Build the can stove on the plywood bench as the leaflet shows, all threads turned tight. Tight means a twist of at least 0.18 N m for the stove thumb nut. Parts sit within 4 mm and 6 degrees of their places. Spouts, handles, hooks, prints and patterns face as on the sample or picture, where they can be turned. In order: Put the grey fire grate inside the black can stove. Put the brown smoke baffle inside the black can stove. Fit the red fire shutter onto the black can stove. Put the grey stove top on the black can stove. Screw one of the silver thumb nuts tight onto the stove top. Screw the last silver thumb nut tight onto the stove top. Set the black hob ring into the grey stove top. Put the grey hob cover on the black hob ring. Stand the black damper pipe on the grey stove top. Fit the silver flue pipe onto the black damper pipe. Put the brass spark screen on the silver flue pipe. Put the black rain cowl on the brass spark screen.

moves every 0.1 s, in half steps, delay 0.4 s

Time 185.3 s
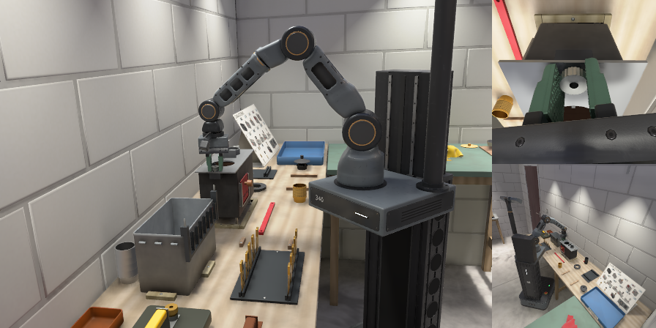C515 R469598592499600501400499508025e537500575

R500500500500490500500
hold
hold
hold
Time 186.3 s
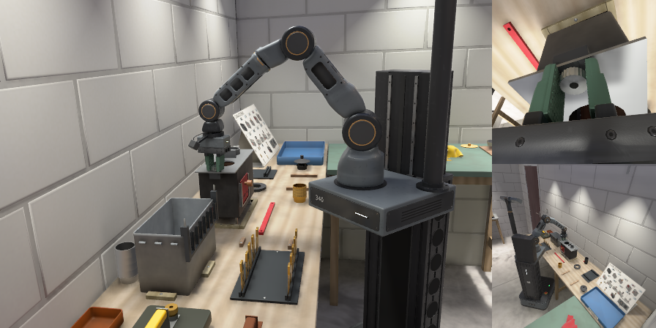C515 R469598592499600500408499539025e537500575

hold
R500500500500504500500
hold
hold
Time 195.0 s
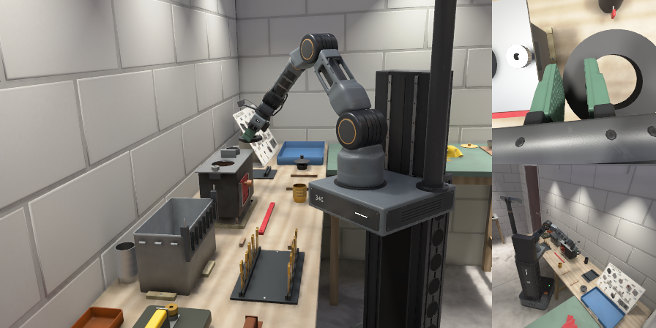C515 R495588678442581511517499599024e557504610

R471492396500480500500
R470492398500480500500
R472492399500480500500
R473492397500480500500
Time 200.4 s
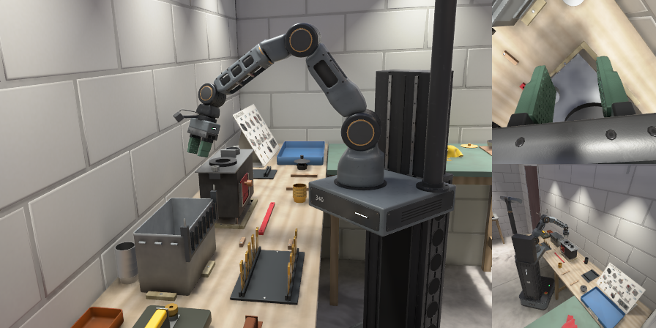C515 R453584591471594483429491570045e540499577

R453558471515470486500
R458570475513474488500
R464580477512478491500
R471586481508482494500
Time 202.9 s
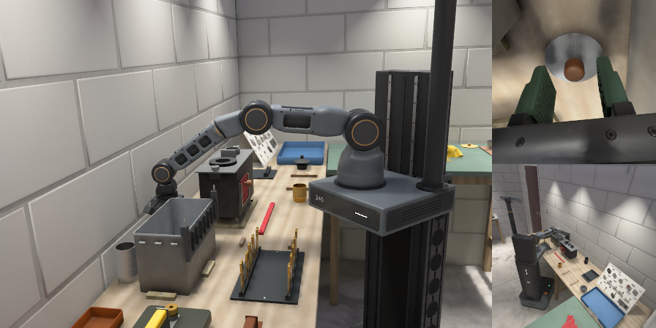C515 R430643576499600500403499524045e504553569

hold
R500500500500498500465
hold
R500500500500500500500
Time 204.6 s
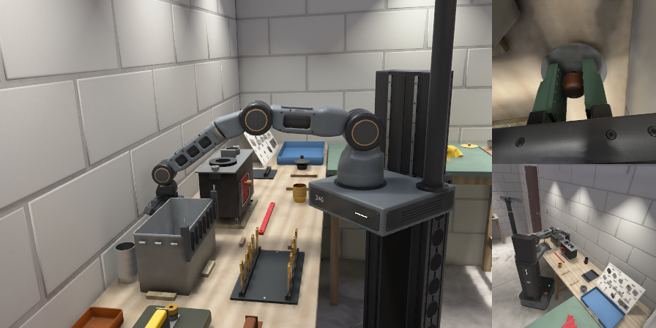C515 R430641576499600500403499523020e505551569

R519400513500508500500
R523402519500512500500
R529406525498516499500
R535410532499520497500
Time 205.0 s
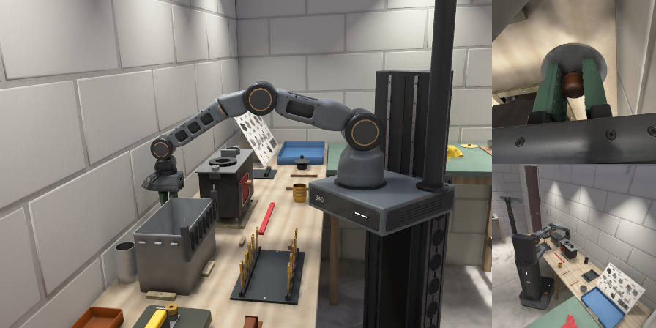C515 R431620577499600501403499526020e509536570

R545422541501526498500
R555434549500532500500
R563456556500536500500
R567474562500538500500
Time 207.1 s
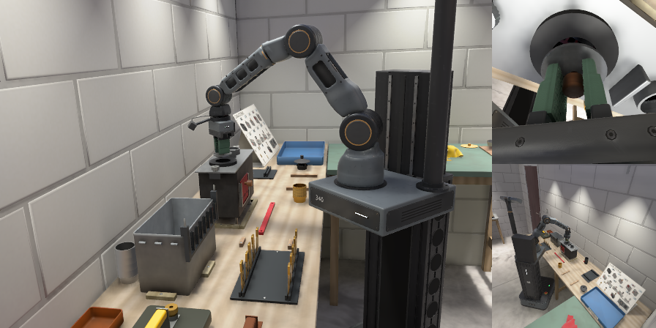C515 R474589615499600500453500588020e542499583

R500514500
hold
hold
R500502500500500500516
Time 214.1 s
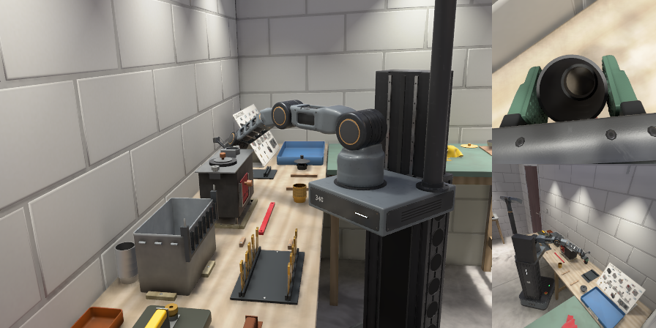C515 R461632708447576539558499581055e534560626

R508398484
R510400478
R511402470
R512404460
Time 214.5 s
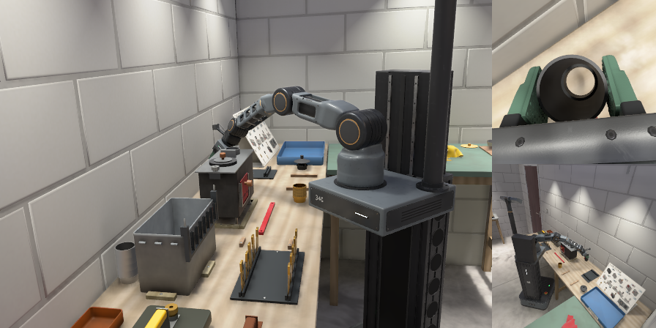C515 R462615707448576539559499581055e535547625

R516410448500498500500
R518416438
R520428431500496500500
R523436423500496500500
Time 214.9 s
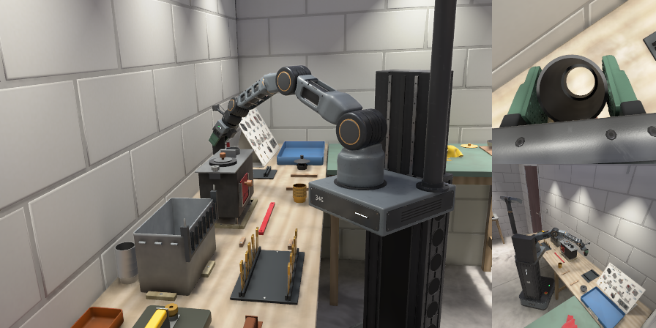C515 R464594702448576538559499581055e538530620

R526446416500496500500
R527454412
R528464410500496500500
R529470411
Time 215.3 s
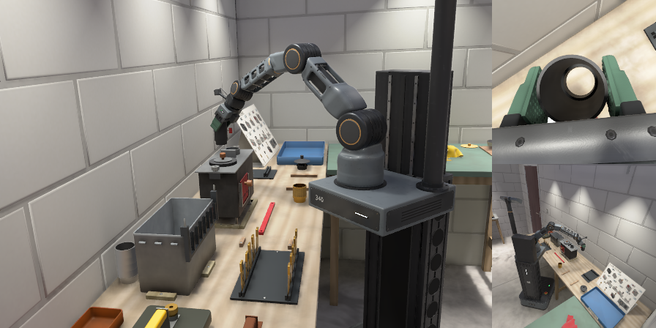C515 R468577688447576538557499582055e544512609

R529480411
R526490414498498499500
R520508431498496499500
R516524448
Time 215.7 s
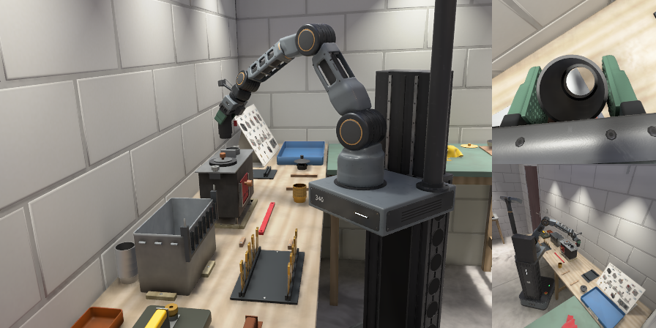C515 R474568669446576537555499583055e553498596

R508530471
R503524486
R501514498
hold
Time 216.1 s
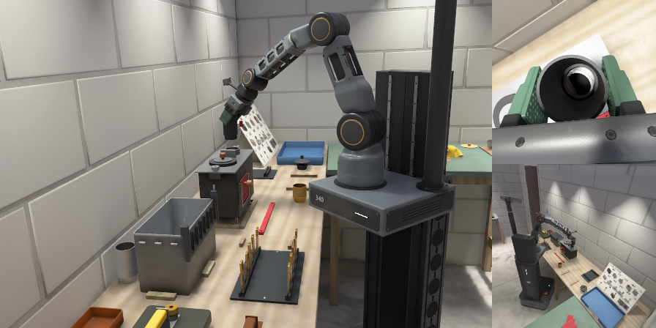C515 R479567653445576536554499584055e561491584

hold
hold
R500508500
R500516500
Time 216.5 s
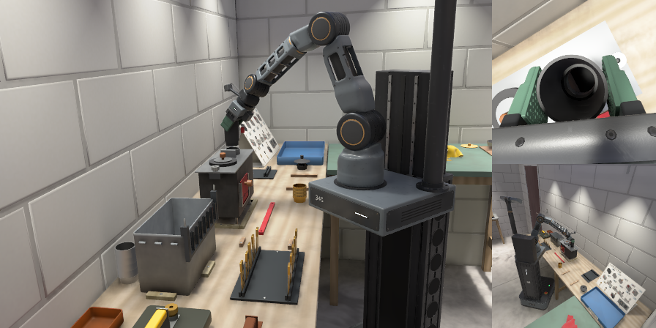C515 R480572650446576535554499584055e561490583

R501520498
R501520498
R500518500
R500516500
R501518498
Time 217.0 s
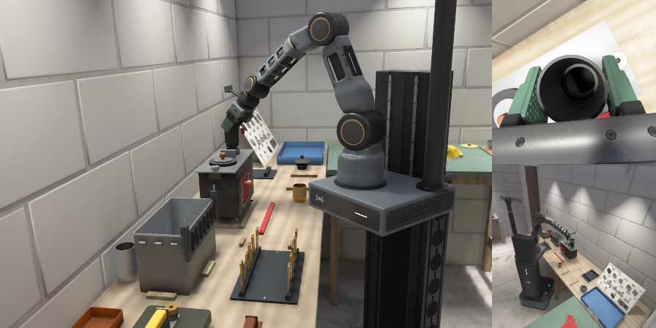C515 R480573650445576535554499584055e560491584

R501522498
R500524500
R500526500
R500524500
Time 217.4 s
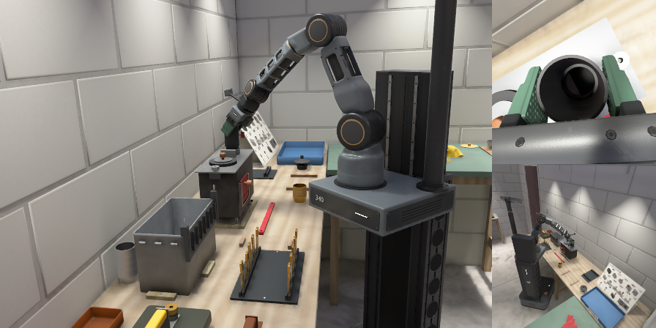C515 R480577650445576536554499584055e559491585

R500520500
R501520498
hold
hold
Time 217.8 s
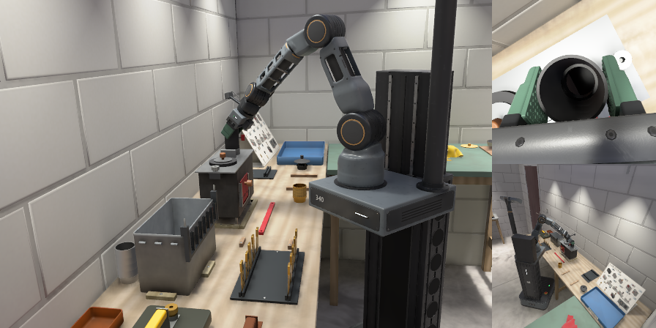C515 R480579650445576536554499584055e558492586

R499514497
R499510497
R499504497
R499498497
R500496500
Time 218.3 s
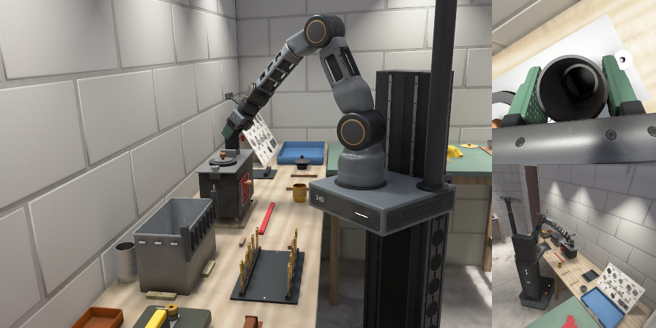C515 R480580650445576536554499584055e558492586

hold
hold
R501498498500500500516
hold
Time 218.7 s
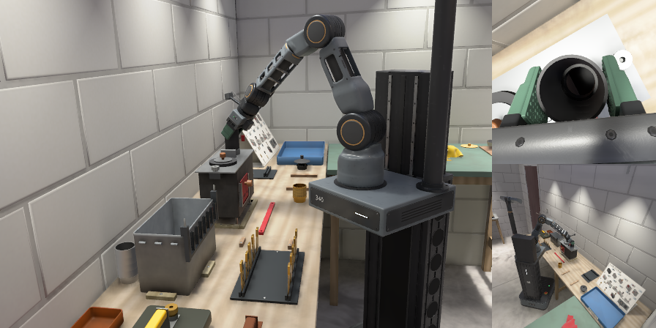C515 R480580650445576536554499584055e558492586

hold
hold
hold
hold
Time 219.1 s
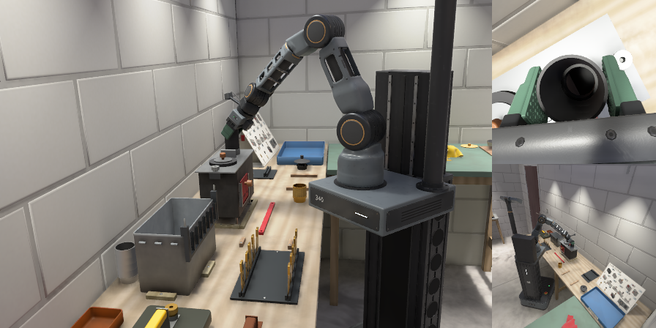C515 R480579650446576536554499584055e558492586

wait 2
R503488499
R505472498
R509448493
R511430487502498501507
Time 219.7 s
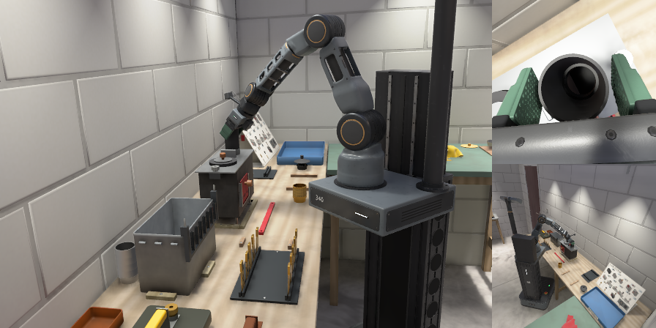C515 R480579650446576535554499584071e558492586

R507436475505488498500
R500454464509476493500
R492476457510470489500
R487490453512466489500
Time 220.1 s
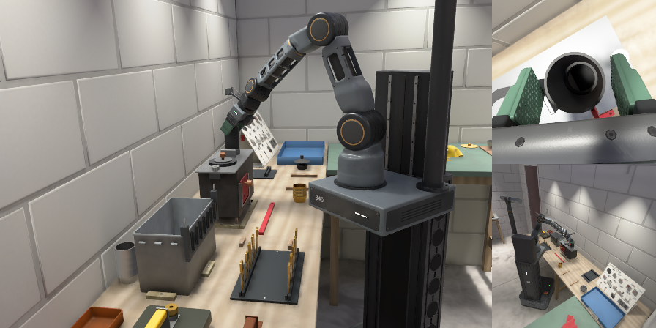C515 R481573649445576535554499584071e561490583

R485500452512464489500
R483504452512464489500
R483508452512464489500
R484510454512464489500
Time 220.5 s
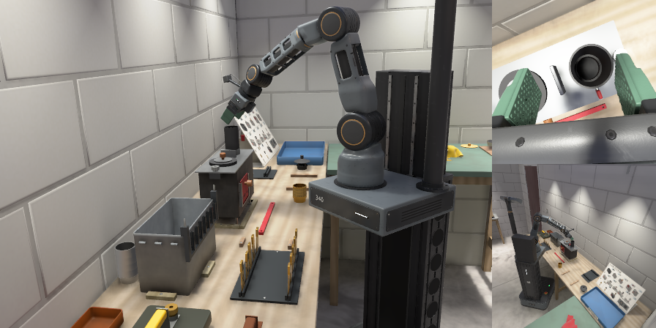C515 R481563642444577532541492591078e567487577

R484512454512464491500
R483514454512464491500
R483516454512466489500
R484518454512466489500
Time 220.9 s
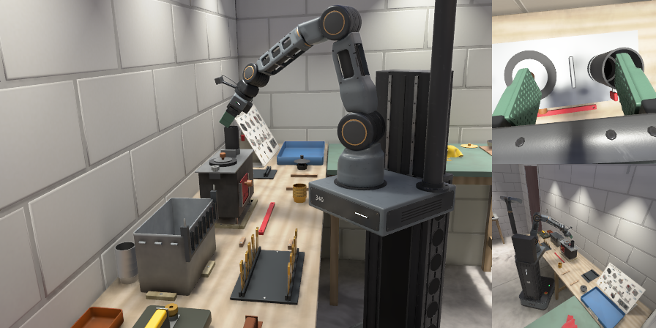C515 R478563632443579524514481597078e568487575

R484518454512464489500
R484516454512464489500
R483516454512464489500
R483518454512464489500
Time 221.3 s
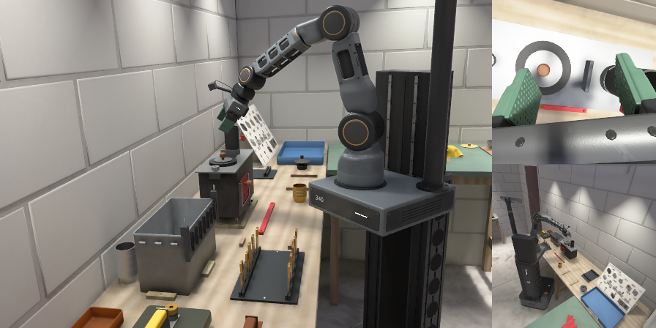C515 R474566622444581517487471595078e566487574

R484518456514464490500
R484518456514464490500
R484518454512466489500
R484518454512466489500
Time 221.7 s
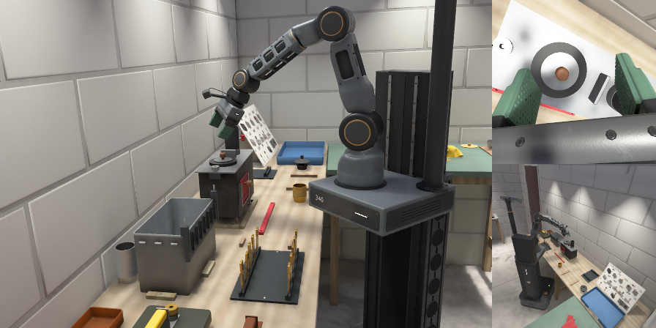C515 R470570612447584510460465585078e564488573

R484516454512464489500
R486518457512466491500
R488516462510470491500
R488512468509474493500
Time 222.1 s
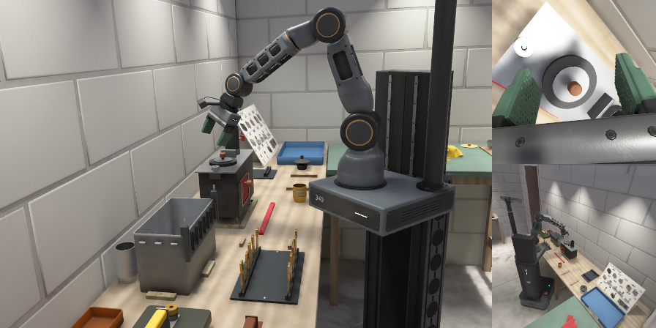C515 R467574602452588505437461567078e560489573

R491508478506482496500
R496506486503490497500
hold
hold
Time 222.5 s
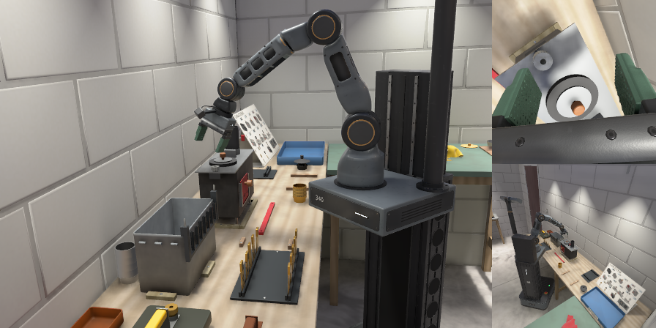C515 R464578593458591502420462546078e555490572

hold
B504500501
B517500502
B531500505
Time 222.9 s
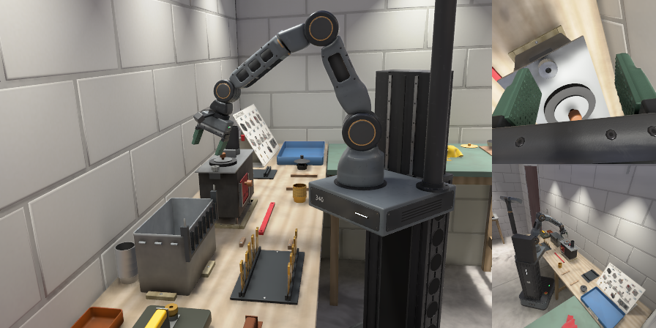C515 R463579590460592501415463537078e553491571

B540500507
B537500508
B526500506
R502498501
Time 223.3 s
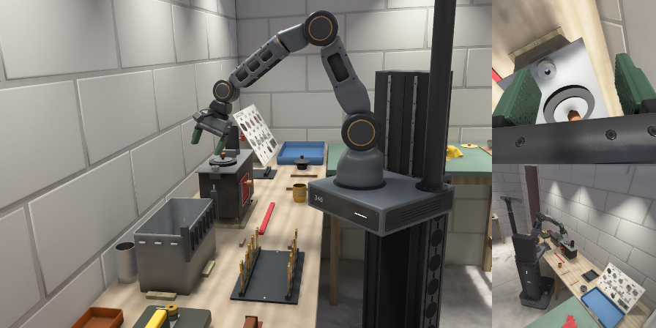C515 R461579589460592501415462537078e551491570

hold
hold
hold
hold
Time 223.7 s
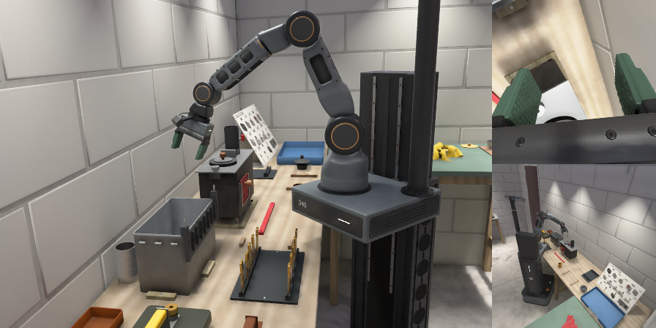C515 R447579578460592501414463535078e539491561

hold
hold
hold
R496502492501496498497
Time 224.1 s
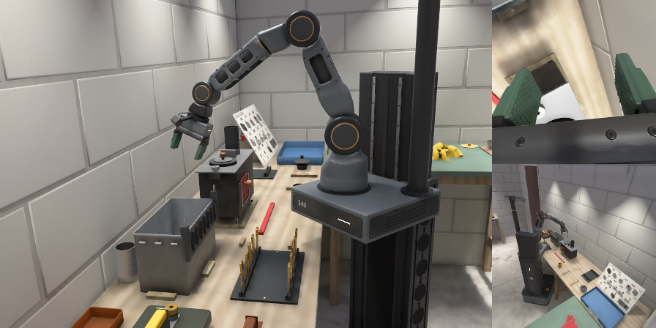C515 R447579577460592500414463535078e539491561

R493504485503490499500
R486510474505480498500
R481514464508474496500
R478518454510468495500
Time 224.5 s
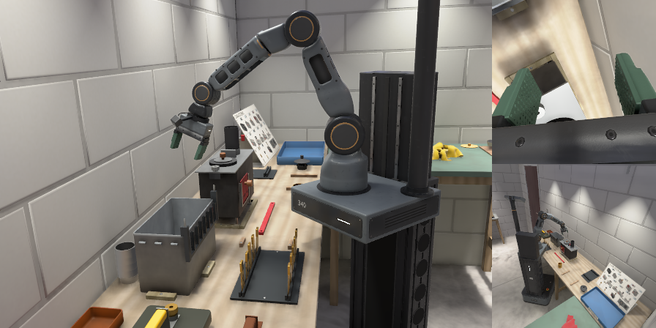C515 R447579578460592500414463535078e539491561

R476518449510464495500
R476518447510462495500
R474518448510464495500
R474520448510464495500
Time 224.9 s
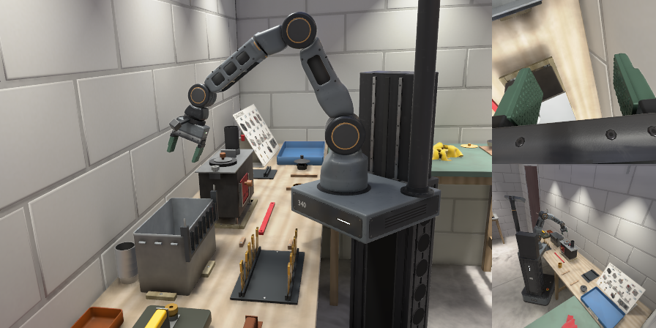C515 R444581573462593499410463523075e535492560

R476520449508464494500
R476518449508464494500
R476518449510464495500
R474520448510464495500
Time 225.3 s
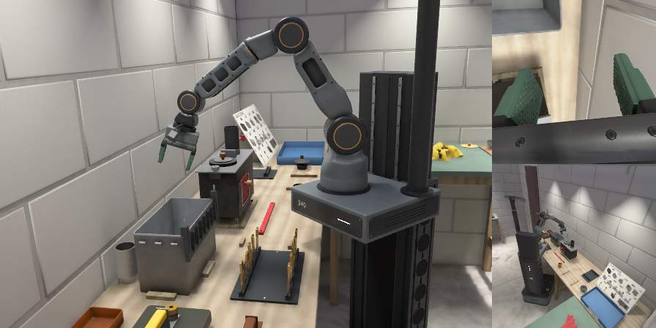C515 R439585562466594497406466495075e529495557

R476520449510464495500
R475518451510464495500
R475518451510462495500
R474520448508462494500
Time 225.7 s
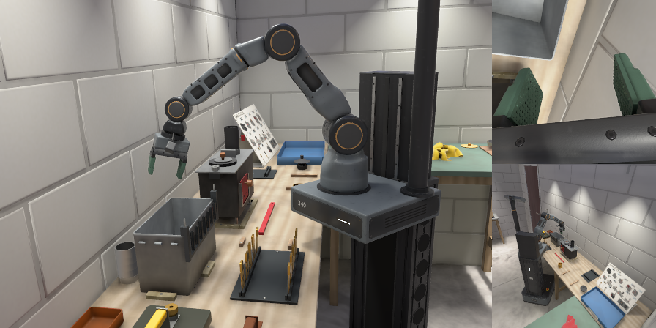C515 R434589550472596495410472467075e522500554

R474520448508464494500
R476520449510464495500
R475522451510464495500
R475522451510464497500
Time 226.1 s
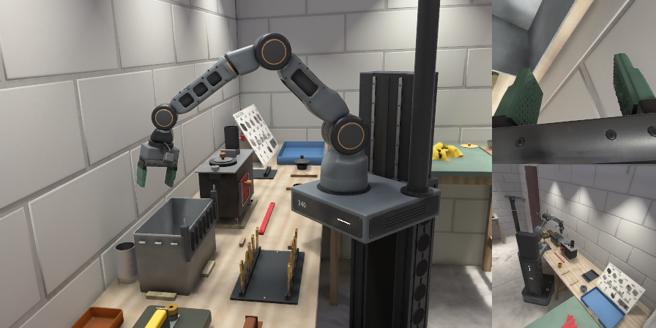C515 R428593540477597496422479442075e515506549

R474522448510464497500
R476524449510464495500
R475528451510466495500
R477528458508468496500
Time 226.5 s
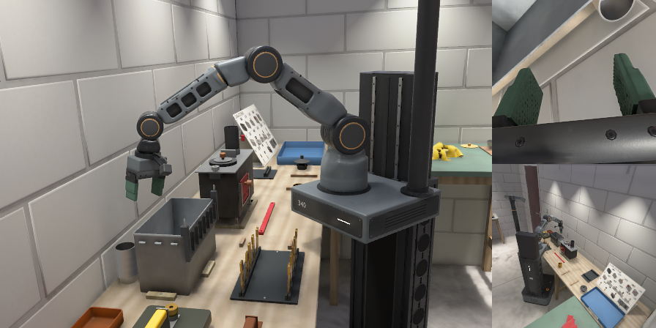C515 R422598528482598498440487421075e508514543

R482526466506474496500
R489522477505484498500
R492518487503490499500
R496510494
